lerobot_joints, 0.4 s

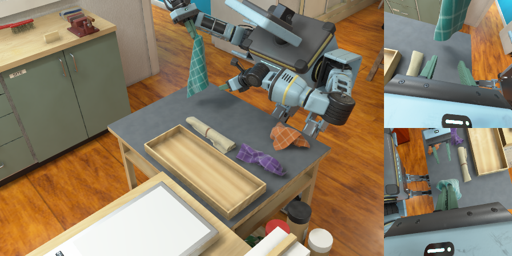R joints 153 47 -72 82 134 -104 -33, 467 -220 1212, 0 58 -82, 100 0 -1, 3. L joints 133 36 -82 112 -62 47 -18, 454 -35 1035, -1 -82 -57, -100 1 1, 51. Torso joints 308. Base. Camera 1425 945 1890, -48 -62 -62, -76 65 -6
{"right_j1.pos": 153.1, "right_j2.pos": 47.5, "right_j3.pos": -71.8, "right_j4.pos": 81.9, "right_j5.pos": 133.9, "right_j6.pos": -103.6, "right_j7.pos": -32.8, "right_grip.pos": 3, "left_j1.pos": 133.3, "left_j2.pos": 35.9, "left_j3.pos": -81.9, "left_j4.pos": 111.5, "left_j5.pos": -62.0, "left_j6.pos": 46.6, "left_j7.pos": -18.0, "left_grip.pos": 46, "t1.pos": 308.4, "forward.pos": 0.0, "left.pos": 0.0, "turn_left.pos": 0.0}

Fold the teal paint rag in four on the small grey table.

{"right_j1.pos": 153.1, "right_j2.pos": 47.5, "right_j3.pos": -71.8, "right_j4.pos": 81.9, "right_j5.pos": 133.9, "right_j6.pos": -103.6, "right_j7.pos": -32.8, "right_grip.pos": 5, "left_j1.pos": 133.3, "left_j2.pos": 35.9, "left_j3.pos": -81.9, "left_j4.pos": 111.5, "left_j5.pos": -61.9, "left_j6.pos": 46.6, "left_j7.pos": -18.0, "left_grip.pos": 46, "t1.pos": 308.4, "forward.pos": 0.0, "left.pos": 0.0, "turn_left.pos": 0.0}
